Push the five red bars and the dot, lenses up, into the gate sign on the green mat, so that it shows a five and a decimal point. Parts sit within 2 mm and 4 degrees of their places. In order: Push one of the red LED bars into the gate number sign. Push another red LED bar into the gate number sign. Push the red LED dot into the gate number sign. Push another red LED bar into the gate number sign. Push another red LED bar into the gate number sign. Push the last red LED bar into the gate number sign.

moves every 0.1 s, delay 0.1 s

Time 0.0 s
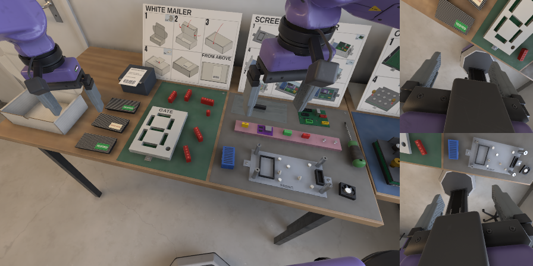C552 R536568319500600500599500512094e608529279 L423588339500600500599500512094e402517259

hold
B503500505
B510500519
L499501501 B519501537
R497501503 L497502502 B527501552
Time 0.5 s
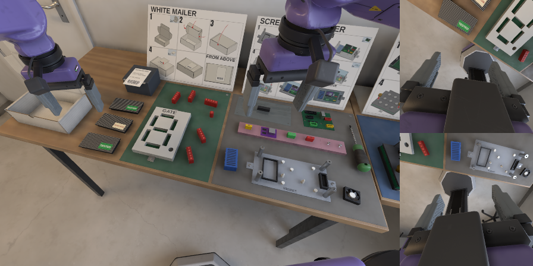C552 R536568320500600501599500512094e608529277 L423588339500600501599500512094e402517261

R496501504 B532502561
B534502565
B533502563
B528502554
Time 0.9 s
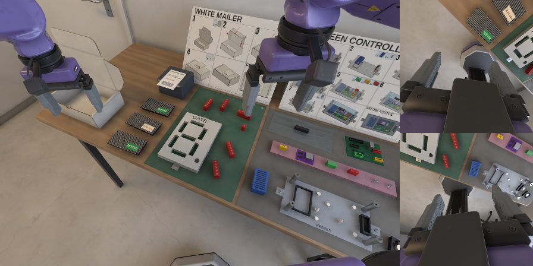C552 R536568319500600500599500512094e610529274 L423589339500600500599500512094e403517259

B521501542
B513501523
R502499497
L503498499
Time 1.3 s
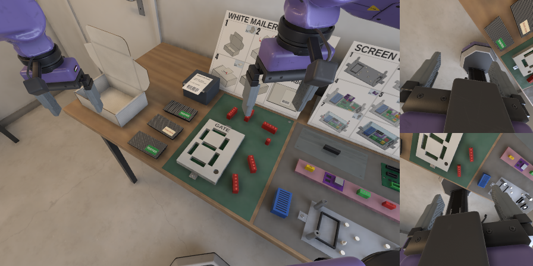C552 R536568319500600500599500512094e609529278 L423589339500600500599500512094e403517258

hold
R501500499
L499501501
hold
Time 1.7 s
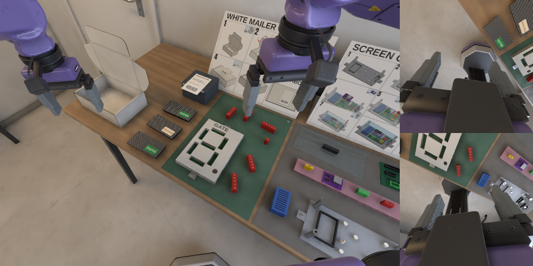C552 R536568319500600500599500512094e608529279 L423588339500600500599500512094e402517260

hold
hold
hold
hold
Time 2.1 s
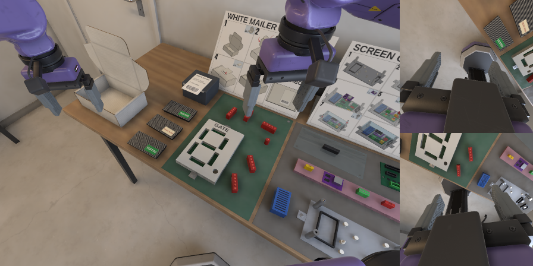C552 R536568319500600500599500512094e608529279 L423588339500600500599500512094e402517260

hold
R502510504500500500460
R505522507500501500460
R508540511500502500460
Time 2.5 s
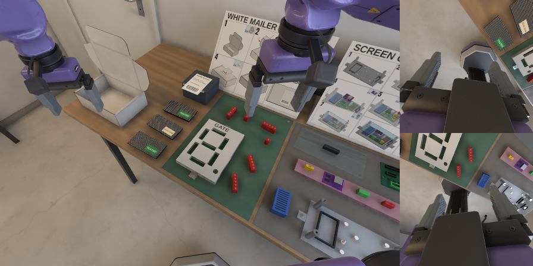C552 R537570320500600500599500512056e609530279 L423588339500600500599500512094e402517260

R510554514500502500478e512526511
R510564515e513531513
R509568513500501500500e512532513
R507570510500502500500e510531512
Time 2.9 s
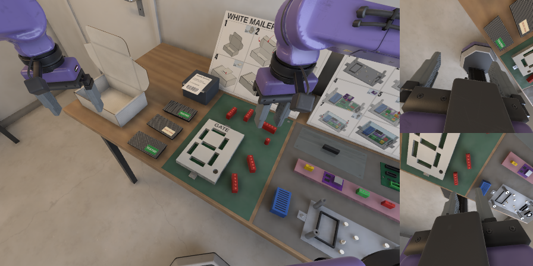C552 R540586324500600500599500510034e612536282 L423588339500600500599500512094e402517259

R506570508e508529511
R505571507501502500500e506529511
R504570506e504527511
R503567504501502500500e502525511
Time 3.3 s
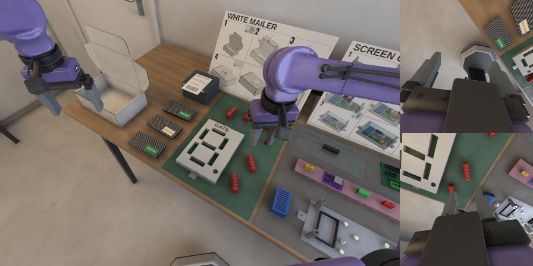C552 R542612327500600500600500508034e614548287 L423588339500600500599500512094e402517259

R503561503e501523510
R502550502500502501500
R501537501
R501522501
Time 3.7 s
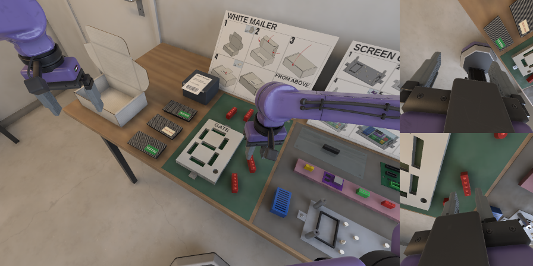C552 R542628328500600499600500506034e614553290 L423588339500600500599500512094e402517259

R500510500
hold
hold
hold
R500509499
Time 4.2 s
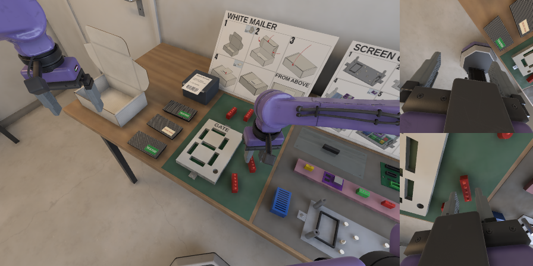C552 R542631328500600500600500506034e614555290 L423588339500600500599500512094e402517259

R500517499
R499521499
R500518500
R500512500
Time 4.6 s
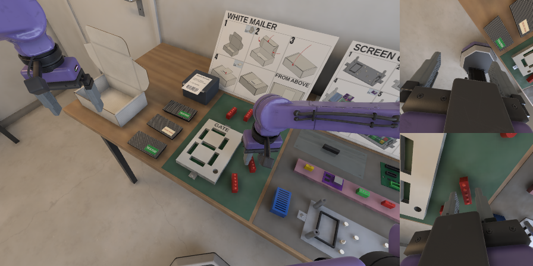C552 R542635328500600499600500506034e614556291 L423588339500600500599500512094e402517259

hold
hold
R500500500501500500466
hold
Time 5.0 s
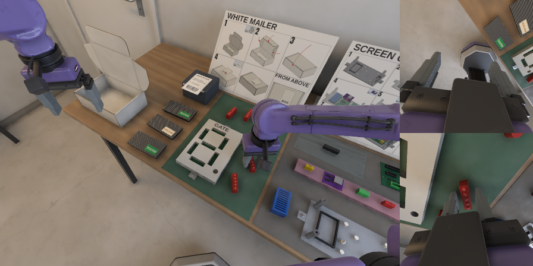C552 R542638328500600500600500506034e613557292 L423588339500600500599500512094e402517259

hold
hold
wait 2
R500488500
R499476500e501493496
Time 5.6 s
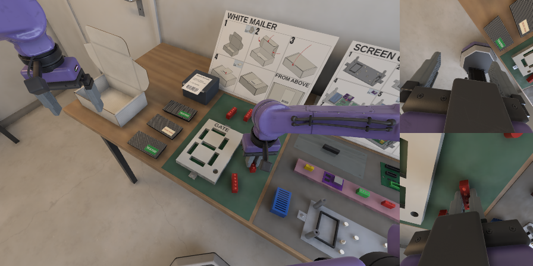C552 R542638328500600500600500506015e614557292 L423588339500600500599500512094e402517259

R494467502500495500500e499491498
R489467504499489499500
R481475509499483499500
R474484513500480500500
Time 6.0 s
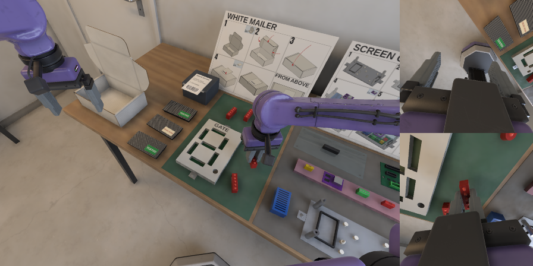C552 R541630329500600500600500510015e613555291 L423588339500600500599500512094e402517260

R470493515500478500500
R468497515500477500500
R467499515500477500500
R467500515500477501500e471503522
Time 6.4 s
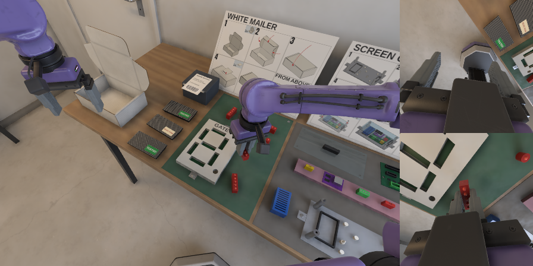C552 R533626333501600500594499533015e606552297 L423588339500600500599500512094e402517259

R467500516500477501500e473506520
R468500516500477501500e473507519
R468500516501477501500e473506517
R468500515501477500500e472506516
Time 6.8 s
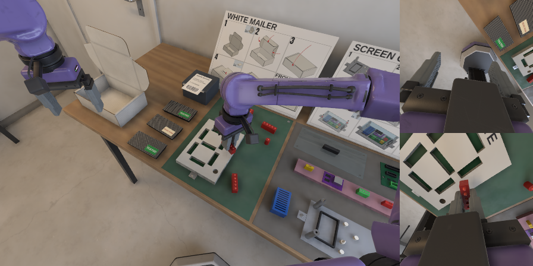C552 R522626338501600499583500556015e596553304 L423588339500600500599500512094e402517259

R469501514501477500500e472508515
R472502513500478500500
R477505511500480500500
R484509508500483500500
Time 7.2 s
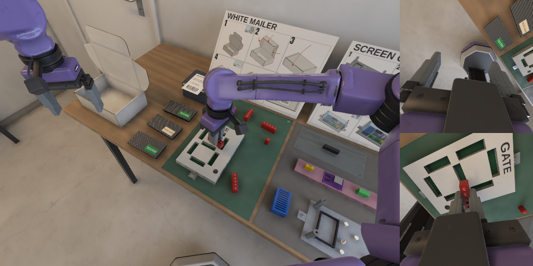C552 R512626343501600500566500575015e587555310 L423588339500600500599500512094e402517259

R490514505500489501500
R496518502500494501500
R499515501
hold
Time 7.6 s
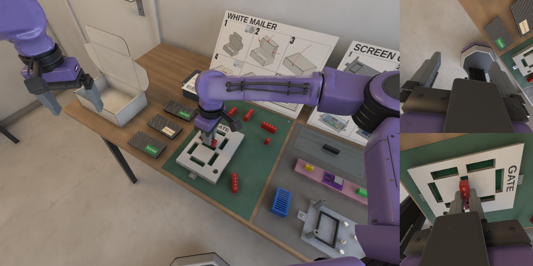C552 R508630345500600499554500584015e583558312 L423588339500600500599500512094e402517259

R500504500
hold
hold
hold
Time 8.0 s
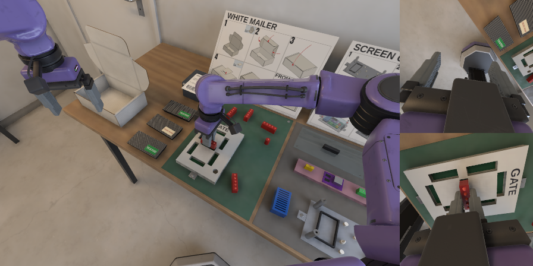C552 R508633345500600500554500584015e583559312 L423588339500600500599500512094e402517259

hold
R500501499501500500500
R500503499
R500505499
R500507500
R500508500
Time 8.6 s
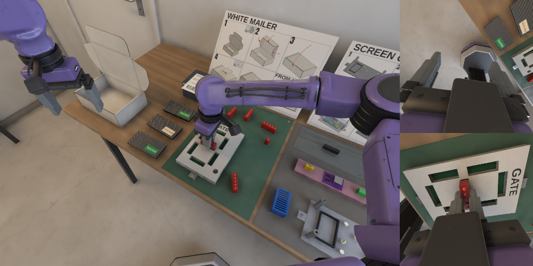C552 R508633345500600500554500584015e583559312 L423588339500600500599500512094e402517259

R500508500e501507501
R500508500
R500506500
R500504500
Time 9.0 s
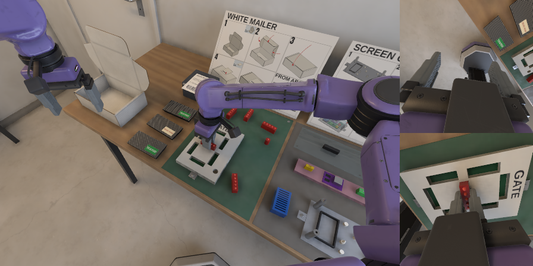C552 R508636345500600500554500584015e583561312 L423588339500600500599500512094e402517259

hold
hold
hold
R500500500
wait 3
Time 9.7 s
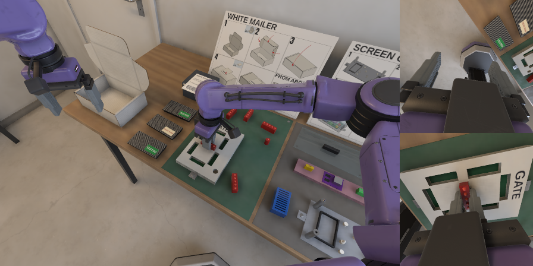C552 R508637345500600500554500584015e583561313 L423588339500600500599500512094e402517260

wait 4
R500500500500500500519
hold
hold
hold
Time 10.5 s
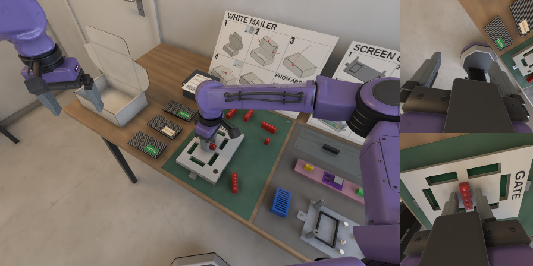C552 R508637345500600500554500584034e583561313 L423588339500600500599500512094e402517259

R500498500
R500489500
R502480500
R510476503
R521478507500501500500
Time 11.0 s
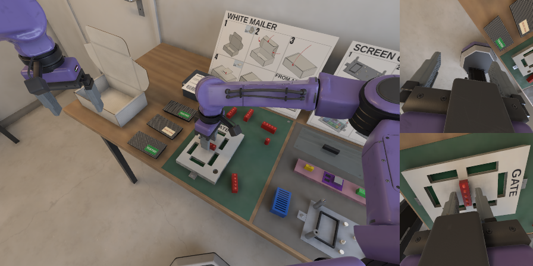C552 R509632345500600500554500584034e584559312 L423588339500600500599500512094e402517259

R537484514500502500500e527497489
R550490519499503500500e534503486
R558495522499504500500e538506483
R562498523500504500500e536506482
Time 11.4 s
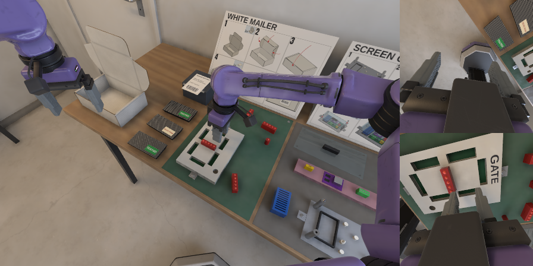C552 R520628349500600500555500583034e590558309 L423588339500600500599500512094e402517260

R563499523500504500500e534506481
R563500523500504499500e531507481
R563500523500504499500e527506482
R563501523500504499500e524507483
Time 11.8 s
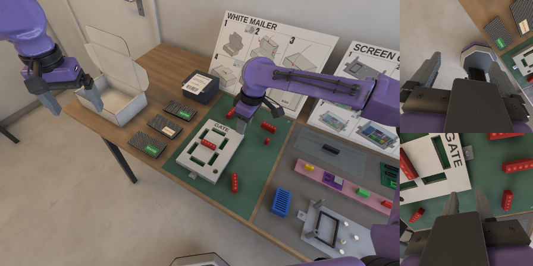C552 R540627357500600500559500581034e601560303 L423588339500600500599500512094e402517260

R560502522e520506485
R555505520500503500500e517508487
R544509516500503500500e512508491
R533512512500503500500e508507494
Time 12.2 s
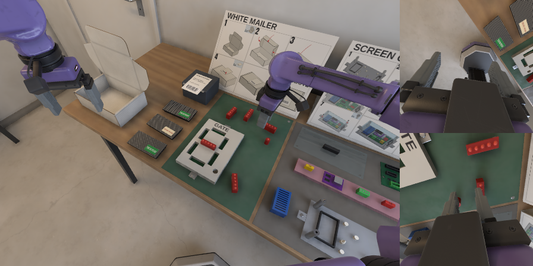C552 R560629364500600500562500578034e609563297 L423588339500600500599500512094e402517259

R519511507e504505497
Re502504499
R503502501
hold
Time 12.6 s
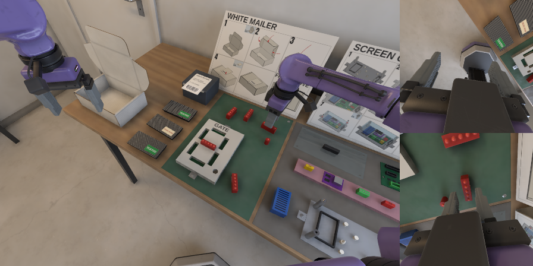C552 R565632366500600500564500577034e610564297 L423588339500600500599500512094e402517259

hold
hold
R500509500
R500517500
R500521500
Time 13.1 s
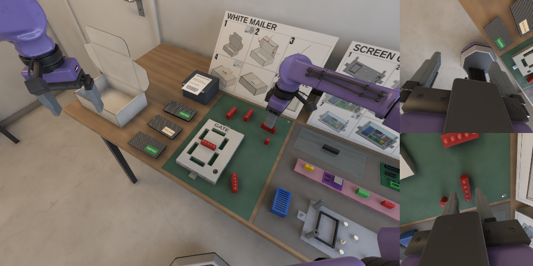C552 R565632366500600500564500577034e610565297 L423589339500600500599500512094e402517260

R500518500
R500512500
hold
hold
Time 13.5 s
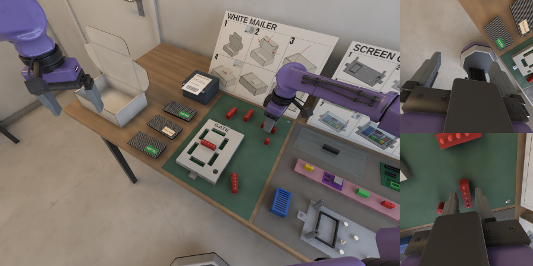C552 R565639366500600500564500577034e610567297 L423589339500600500599500512094e402517259

R500500500500500500466
hold
hold
hold
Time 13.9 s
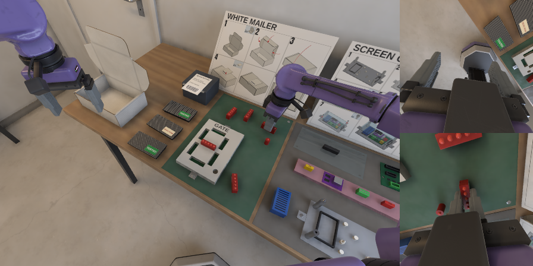C552 R565639366500600500564500577015e610567298 L423589339500600500599500512094e402517260

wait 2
R500488500
R498476499
R490467498501499500500
R478467496500498500500
